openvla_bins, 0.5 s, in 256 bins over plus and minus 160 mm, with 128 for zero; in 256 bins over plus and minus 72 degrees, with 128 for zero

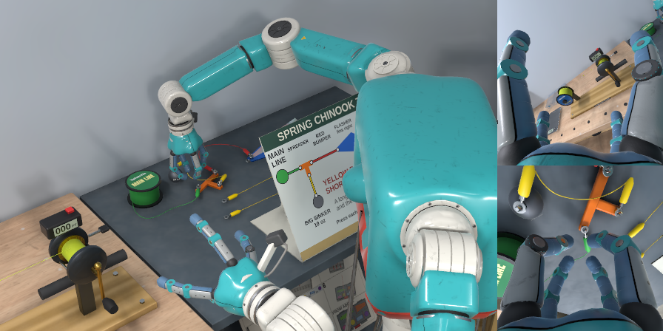R -142 16 2066, 14 81 57, 53 42 -73, 26, tips 0 -19 123, 20 0 123, 0 20 123, -20 0 123. L -68 141 1247, -64 -37 68, 76 -42 49, 126, tips 0 73 123, 73 0 123, 0 -73 123, -73 0 123. Base. Camera 1258, -3 -82 -57

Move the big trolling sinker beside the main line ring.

109 96 156 132 150 156 53 128 128 128 128 128 128 128 128 128 128 128 128 128 128 128 128 128 128 255 128 128 128 128 128 128 128 128 128 128 128 128 128 128 128
